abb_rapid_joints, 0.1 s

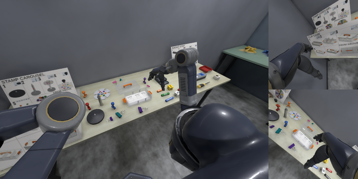R joints 67 53 -25 109 52 -115 -6, 404 -422 290, 0 0 -100, 100 0 0, 96, tips 15 -12 123, 21 106 124, 4 106 125, -13 107 122, -28 104 102. L joints -36 99 57 112 -79 -97 -55, 433 319 374, 0 1 -100, -94 -34 0, 96, tips 15 12 123, 21 -106 124, 4 -106 125, -13 -107 122, -28 -104 102. Torso joints 601. Base. Camera 99 -50 668, 60 -42 -68, -57 -82 0
T_ROB_R: MoveAbsJ [67.4,53.2,-24.5,108.6,52.0,-115.2,-5.7], vmax, fine, tool0;
T_ROB_R: g_MoveTo 96.0;
T_ROB_R: Set_thumb [14.9,-12.0,123.1];
T_ROB_R: Set_index [21.1,105.6,124.2];
T_ROB_R: Set_middle [3.9,106.3,125.3];
T_ROB_R: Set_ring [-12.6,106.7,121.6];
T_ROB_R: Set_little [-28.2,104.3,102.2];
T_ROB_L: MoveAbsJ [-35.8,98.6,57.1,112.4,-79.1,-96.6,-55.0], vmax, fine, tool0;
T_ROB_L: g_MoveTo 96.0;
T_ROB_L: Set_thumb [15.1,12.0,123.1];
T_ROB_L: Set_index [21.1,-105.7,124.2];
T_ROB_L: Set_middle [4.0,-106.2,125.3];
T_ROB_L: Set_ring [-12.5,-106.9,121.5];
T_ROB_L: Set_little [-28.1,-104.4,102.2];
Set_torso [601.0];
Set_base [0.0,0.0,0.0];

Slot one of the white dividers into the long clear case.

T_ROB_R: MoveAbsJ [67.4,53.3,-24.5,108.6,52.0,-115.2,-5.7], vmax, fine, tool0;
T_ROB_L: MoveAbsJ [-35.8,98.7,57.1,112.4,-79.1,-96.7,-55.0], vmax, fine, tool0;
Set_base [39.0,21.1,-1.1];
